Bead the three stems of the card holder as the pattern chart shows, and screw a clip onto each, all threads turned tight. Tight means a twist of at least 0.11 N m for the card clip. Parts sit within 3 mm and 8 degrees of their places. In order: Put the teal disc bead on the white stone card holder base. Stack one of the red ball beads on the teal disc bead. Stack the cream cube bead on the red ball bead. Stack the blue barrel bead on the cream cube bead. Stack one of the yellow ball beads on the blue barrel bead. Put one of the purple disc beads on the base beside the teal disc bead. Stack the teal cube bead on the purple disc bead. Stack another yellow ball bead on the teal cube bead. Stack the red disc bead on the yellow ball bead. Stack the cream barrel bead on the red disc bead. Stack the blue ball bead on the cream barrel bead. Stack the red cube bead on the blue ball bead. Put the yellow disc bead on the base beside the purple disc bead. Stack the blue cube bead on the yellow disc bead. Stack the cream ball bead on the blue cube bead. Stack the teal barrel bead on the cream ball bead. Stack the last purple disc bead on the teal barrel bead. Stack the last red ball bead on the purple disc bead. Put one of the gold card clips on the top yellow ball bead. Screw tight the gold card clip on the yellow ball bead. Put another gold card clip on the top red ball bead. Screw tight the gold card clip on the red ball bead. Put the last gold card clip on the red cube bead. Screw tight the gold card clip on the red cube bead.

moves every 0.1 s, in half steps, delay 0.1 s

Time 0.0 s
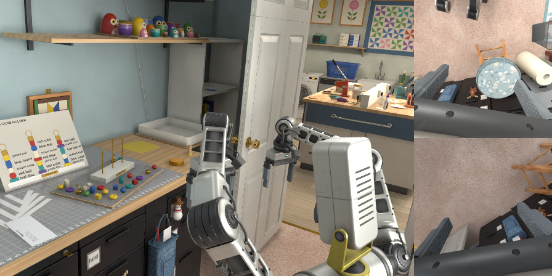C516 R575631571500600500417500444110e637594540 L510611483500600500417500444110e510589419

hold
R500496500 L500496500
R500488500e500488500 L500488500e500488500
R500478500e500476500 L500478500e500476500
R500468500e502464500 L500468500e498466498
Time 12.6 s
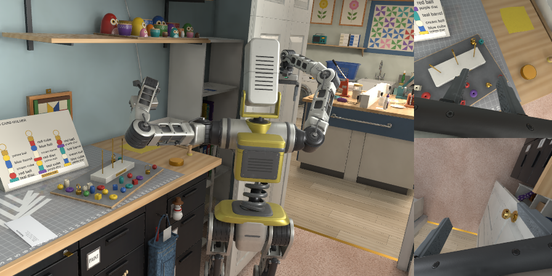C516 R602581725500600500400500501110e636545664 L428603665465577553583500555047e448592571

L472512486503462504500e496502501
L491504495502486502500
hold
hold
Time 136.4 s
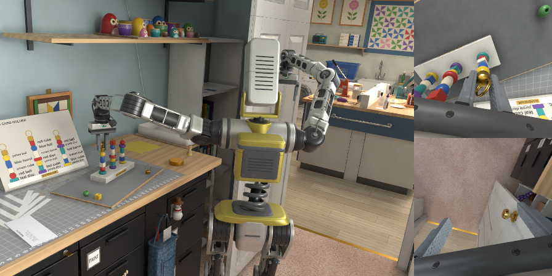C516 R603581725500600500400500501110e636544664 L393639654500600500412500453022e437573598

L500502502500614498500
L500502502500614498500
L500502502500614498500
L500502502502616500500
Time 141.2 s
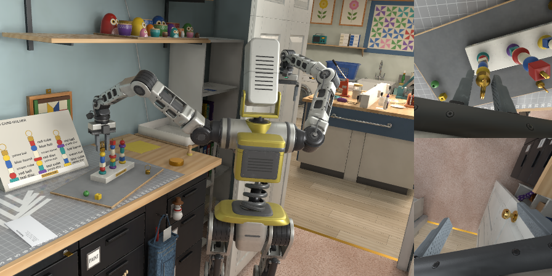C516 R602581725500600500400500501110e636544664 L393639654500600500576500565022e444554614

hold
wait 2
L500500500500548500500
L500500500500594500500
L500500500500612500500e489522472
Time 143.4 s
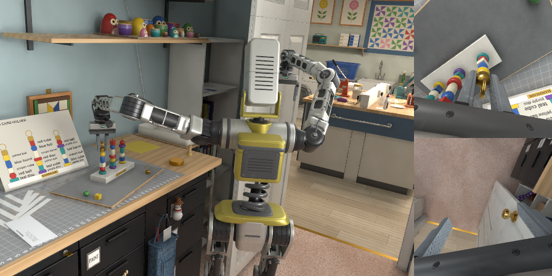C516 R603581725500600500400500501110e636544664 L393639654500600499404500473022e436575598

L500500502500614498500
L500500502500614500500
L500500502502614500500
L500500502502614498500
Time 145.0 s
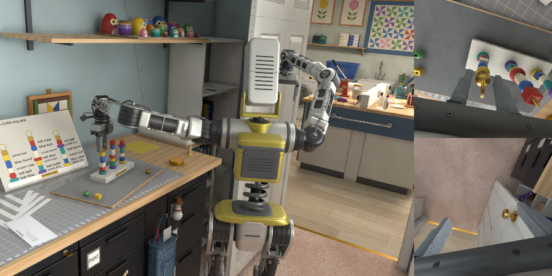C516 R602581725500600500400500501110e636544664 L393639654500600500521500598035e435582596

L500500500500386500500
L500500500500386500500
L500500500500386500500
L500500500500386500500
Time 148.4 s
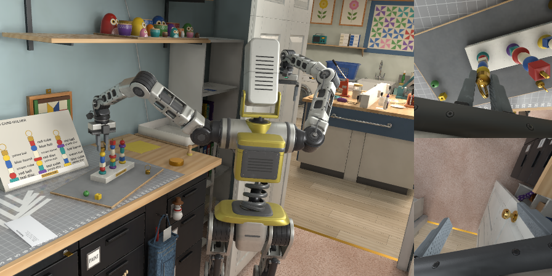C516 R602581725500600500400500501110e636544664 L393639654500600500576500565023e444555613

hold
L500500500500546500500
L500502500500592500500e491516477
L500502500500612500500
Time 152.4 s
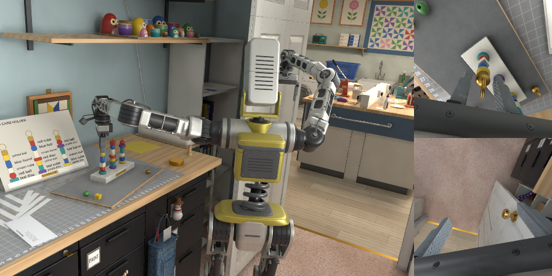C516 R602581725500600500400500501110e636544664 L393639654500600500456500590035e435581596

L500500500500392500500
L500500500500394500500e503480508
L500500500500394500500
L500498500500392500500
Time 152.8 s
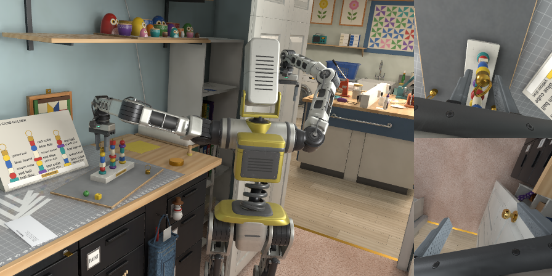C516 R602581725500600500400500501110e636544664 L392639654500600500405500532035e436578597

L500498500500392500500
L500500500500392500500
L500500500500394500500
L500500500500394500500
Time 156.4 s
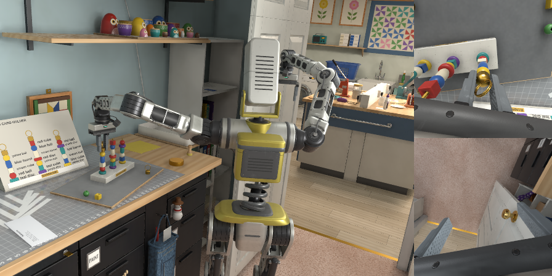C516 R602580725500600500400500501110e636544664 L393639654500600499426500432022e437574598

L500500502502612500500
L500500502502612498500
L500500502500612498500
L500500502500612500500
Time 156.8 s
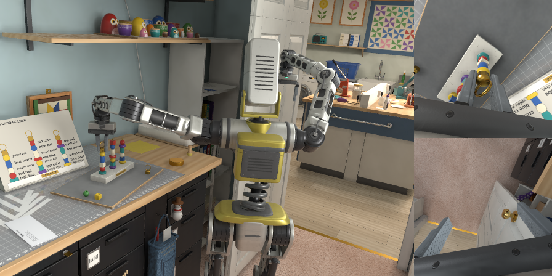C516 R602581725500600500400500501110e636544664 L393639654500600500400500508022e436577597

L500500502502612500500
L500500502502612498500
L500500502500612500500
L500500502500612500500
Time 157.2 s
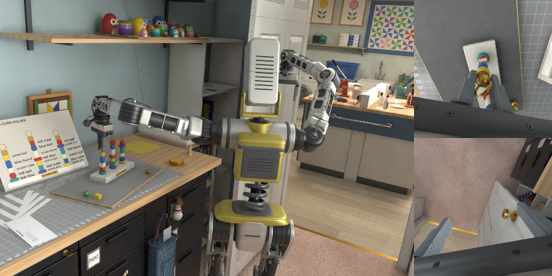C516 R602581725500600500400500501110e636544664 L393639654500600500438500578022e435580596

L500500502500612500500
L500500502500612498500
L500500500500614498500
L500500500500606500513
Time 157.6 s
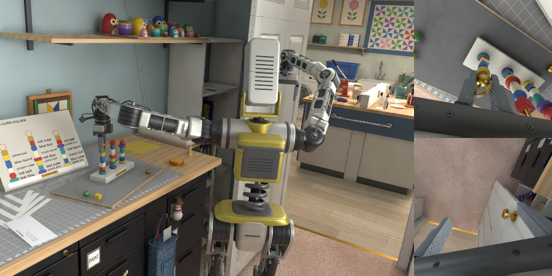C516 R602580725500600500400500501110e636544664 L392639654500600499514501599022e435583596

L500500500502566500500
L502500500500524500500
L500500500500504500500
L500500500500492500500
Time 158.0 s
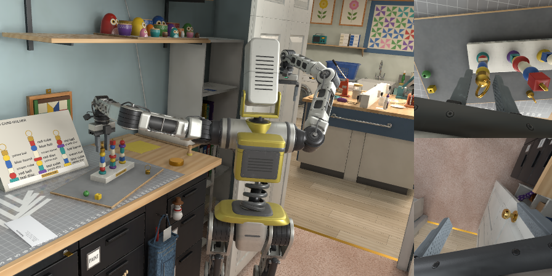C516 R602581725500600500400500501110e636544664 L393639654500600500561500580035e434584596

L500500500500454500500
L500500500500414500500
L500500500500394500500
L500500500500390500500
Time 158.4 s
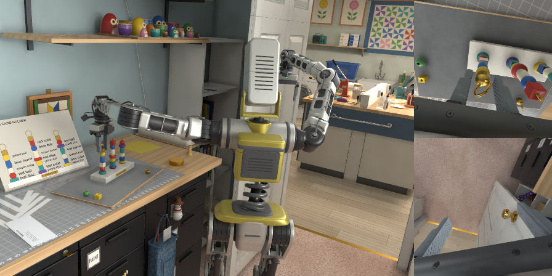C516 R602581725500600500400500501110e636544664 L393639654500600500533500594035e434583596

L500500500500390500500
L500500500500390500500
L500500500500388500500
L500500500500388500500
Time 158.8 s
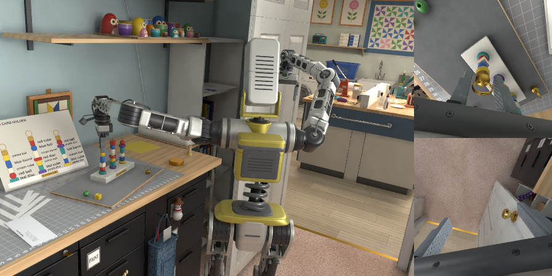C516 R602581725500600500400500501110e636544664 L393640654500600500455500589035e435581596

L500500500500390500500
L500500500500390500500
L500500500498390500500
L500500500498390500500e505480507
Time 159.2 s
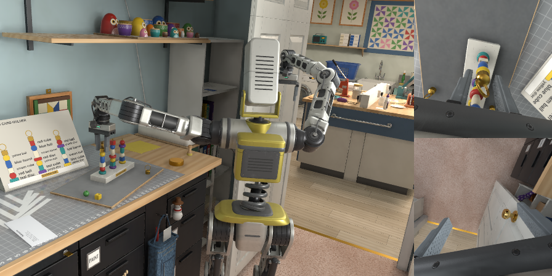C516 R602581725500600500400500501110e636544664 L393640654500600500404500528035e435578597

L500500500500390500500
L500498500500388502500
L500498500500388500500
L500500500500390500500
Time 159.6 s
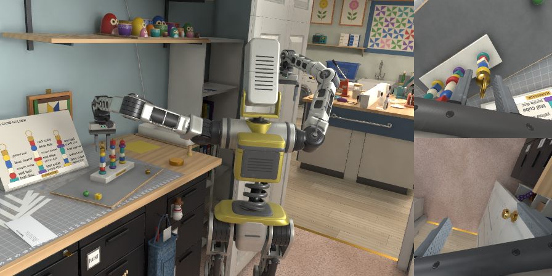C516 R602581725500600500400500501110e636544664 L393639654500600500409500459035e436575598

L500502500500390500500
L500500500500390500500
L500500500500390500500
L500500500500390502500e509474511
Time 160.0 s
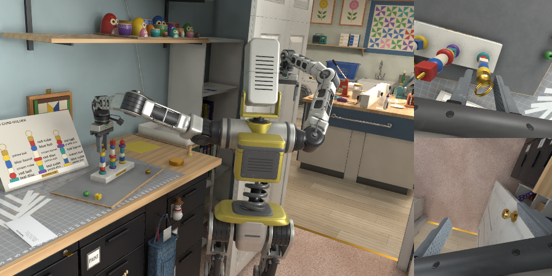C516 R602581725500600500400500501110e636544664 L393640654500600500476500403035e437571600

L500500500500388502500
L500498500500388500500
L500500500500390500500
L500500500500390500500
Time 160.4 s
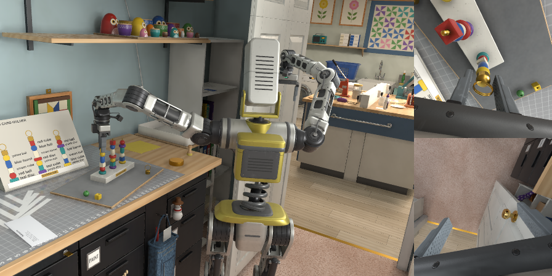C516 R602581725500600500400500501110e636544664 L393639654500600499546500411035e439566602

L500500500500390500500
L500500500500390502500e511472522
L500500500500390502500
L500500500500396500500
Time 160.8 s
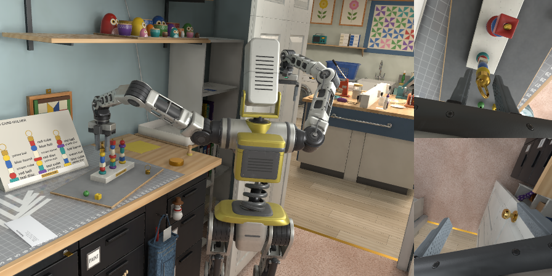C516 R602581725500600500400500501110e636544664 L393640654500600499598500481035e440562606

L500500500502434500500
L500500498500476500500
hold
L500500500500500500483
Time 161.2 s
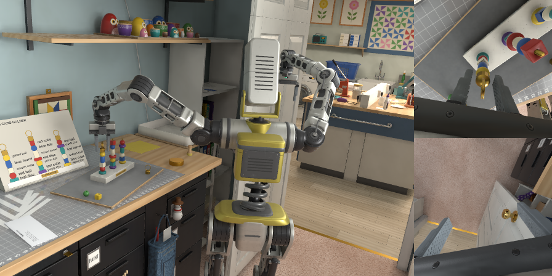C516 R602581725500600500400500501110e636544664 L393640654500600500595500530035e442558609

hold
hold
hold
L500500500500502500495
hold
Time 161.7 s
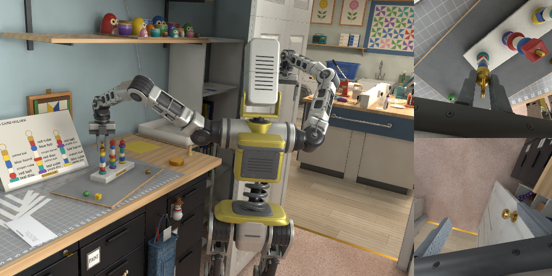C516 R602581725500600500400500501110e636544664 L393639654500600500595500531022e442558609

L500500500500500500500
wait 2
L500500500500544500500
L500500500500586500500
L500500500500604500500e490520481
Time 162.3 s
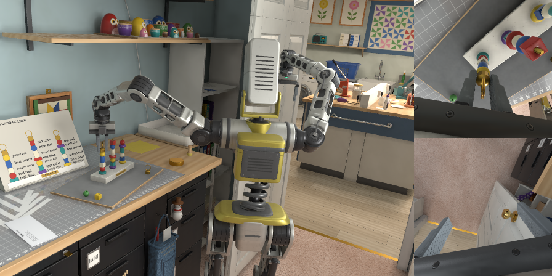C516 R602581725500600500400500501110e636544664 L393639654500600500598500519022e442559608

L500500500500606500500
L500500500500606498500
L500500500500606498500
L500500500500606498500
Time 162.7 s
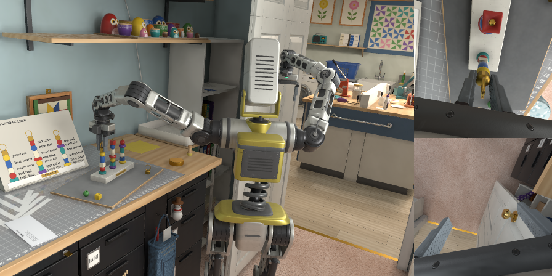C516 R602581725500600500400500501110e636544664 L393639654500600500584500445022e440564604

L500500500500606500500
L500500500500606500500
L500500500500606500500
L500500500500606498500
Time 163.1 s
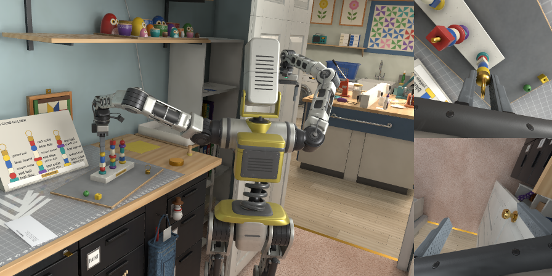C516 R602581725500600500400500501110e636544664 L393639654500600500521500402022e438569600

L500500500500606498500e497514496
L500500502500606500500
L500500502500606500500
L500500502500608500500
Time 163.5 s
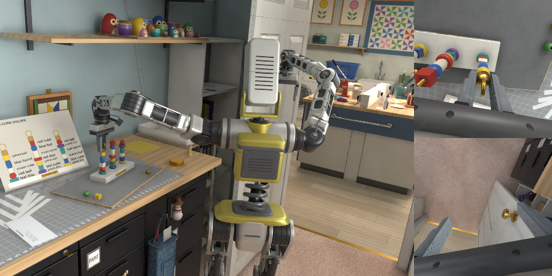C516 R603581725500600500400500501110e636544664 L393639654500600499447500415022e437573599

L500500500500608500500
L500500500500606498500
L500500502500606498500
L500500502502606498500
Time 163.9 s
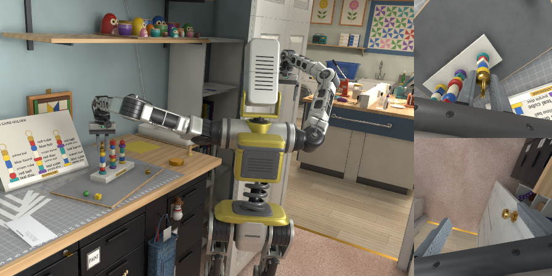C516 R602581725500600500400500501110e636544664 L393640654500600499403500478022e436576597

L500500502502606500500
L500500500500608500500
L500500500500608500500
L500500500500606500500
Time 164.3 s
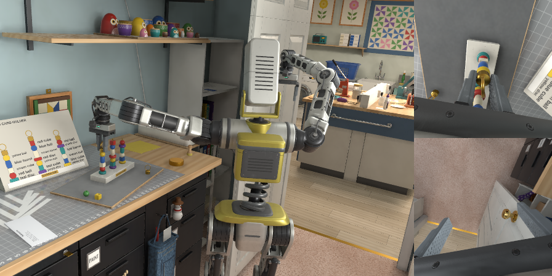C516 R603581725500600500400500501110e636544664 L393640654500600500415500552022e435579597

L500500500500600500500
L500500500500566500500
hold
hold
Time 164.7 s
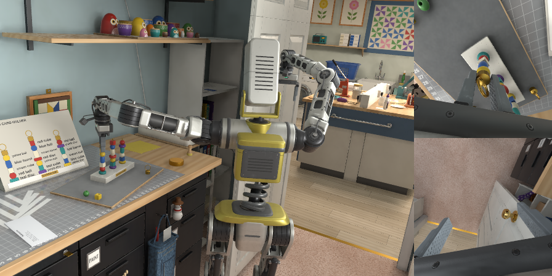C516 R602581725500600500400500501110e636544664 L393639654500600500464500593023e435581596

hold
L498502500500500500515
hold
hold
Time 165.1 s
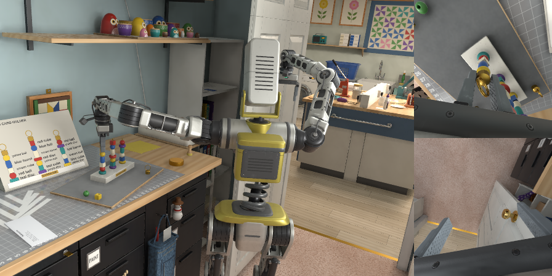C516 R603581725500600500400500501110e636544664 L393640654500600500466500594036e435581596

hold
L500484500500486500500
L500458500500460500500
L499434504500430500500
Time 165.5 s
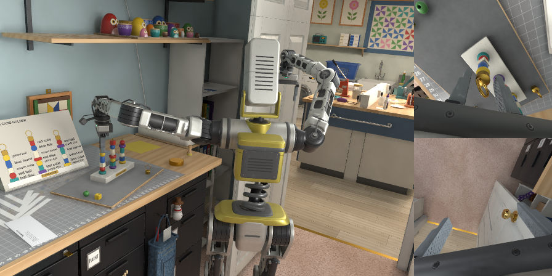C516 R602581725500600500400500501110e636544664 L393639654500600500463500593038e435581596

L497424508500406500500
L492438519500394500500
L486468532500392500500e491488541
L480498546500392500500e485500551
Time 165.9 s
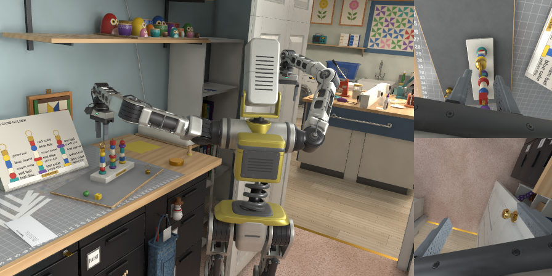C516 R603581725500600500400500501110e636544664 L392626655500600500421500561038e435578599

L479516552500390500500e483510556
L483526554500390500500e485518553
L491534553500390500500e486522549
L497538552500390500500
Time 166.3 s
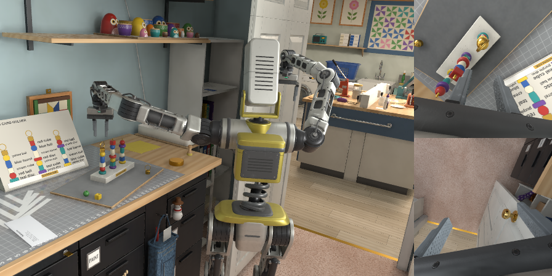C516 R602581725500600500400500501110e636544664 L388626667500600500403500476038e432579610

L504540551500390502500
L506542551500390502500
L506542551500390502500
L506542549500390500500
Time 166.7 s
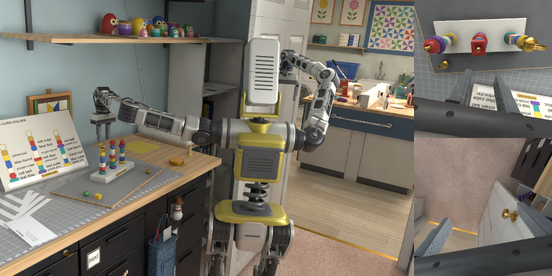C516 R602581725500600500400500501110e636544664 L388635677500600499450499414038e430586619

L506542549502390500500
L506542551502390500500
L505542553500390500500
L507540555498390502500
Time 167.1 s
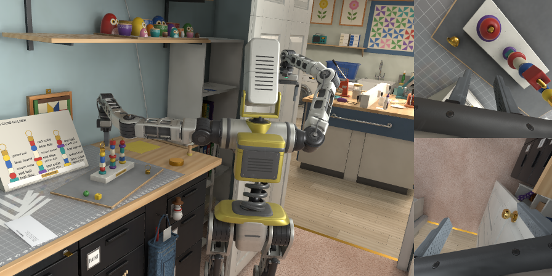C516 R602581725500600500400500501110e636544664 L389644688501600500528500404038e429605629

L508540551498390502500
L508542549500390502500
L506542551500390502500
L504538547500400502500e520510547
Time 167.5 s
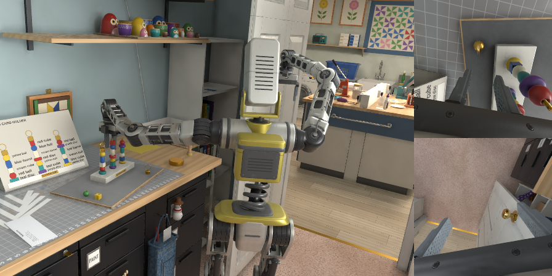C516 R603581725500600500400500501110e636544664 L391653699501600500589499453038e433615643

L505530539500420502500
L503518525500446502500
hold
L498502502500494502500
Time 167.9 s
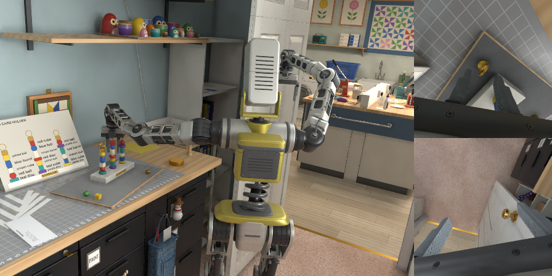C516 R602581725500600500400500501110e636544664 L392659707501600499599499511038e437616652

hold
hold
L500530500
L500556500
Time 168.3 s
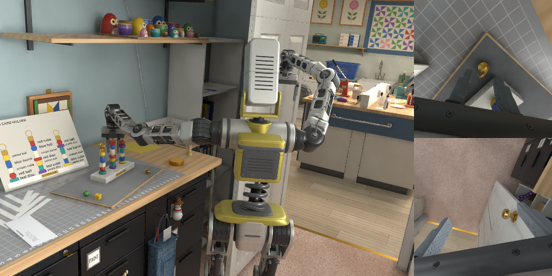C516 R602581725500600500400500501110e636544664 L392660707500600499599500514038e437617652

L500564500
L500552500502500498500
L500530500
hold
